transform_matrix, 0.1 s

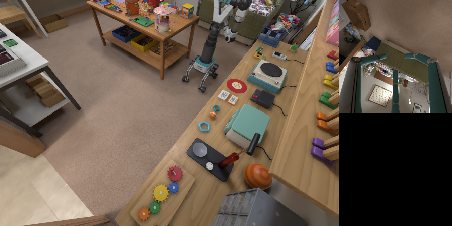R 525 3 783, 77 -6 -63, 8 100 0, 60, tips 0 -36 200, 31 18 199, -31 18 200. Base. Camera -1809 -623 1661, 47 30 -83, 61 -79 6
matrix: -0.629 0.085 0.773 0.525 0.055 0.996 -0.064 0.003 -0.775 0.002 -0.632 0.783; gripper: 0.060; thumb: 0.000 -0.036 0.200; index: 0.031 0.018 0.199; middle: -0.031 0.018 0.200
base: 0.000 0.000 0.000

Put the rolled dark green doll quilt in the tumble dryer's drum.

matrix: -0.629 0.085 0.773 0.525 0.054 0.996 -0.065 0.003 -0.775 0.001 -0.631 0.783
base: 0.063 0.000 0.000
